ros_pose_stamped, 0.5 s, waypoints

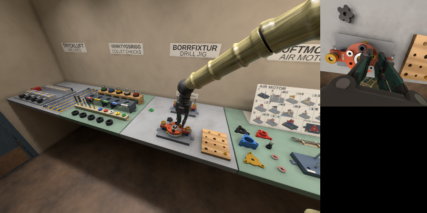R 676 -161 99, -1 0 -100, -50 -86 0, 17. Base. Head -2 31. Camera 141 -4 536, 86 -4 -51, -4 -100 0
pose: {position: {x: 0.6762, y: -0.1612, z: 0.0991}, orientation: {x: 0.965, y: -0.261, z: -0.003, w: 0.002}}
gripper: {position: 0.0171}
base: {forward: 0.0000, left: 0.0000, turn_left: 0.000}
head: {pan: -0.042, tilt: 0.538}

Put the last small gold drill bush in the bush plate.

pose: {position: {x: 0.6111, y: -0.2372, z: 0.1128}, orientation: {x: 0.970, y: -0.242, z: -0.005, w: 0.001}}
gripper: {position: 0.0301}
head: {pan: -0.040, tilt: 0.538}
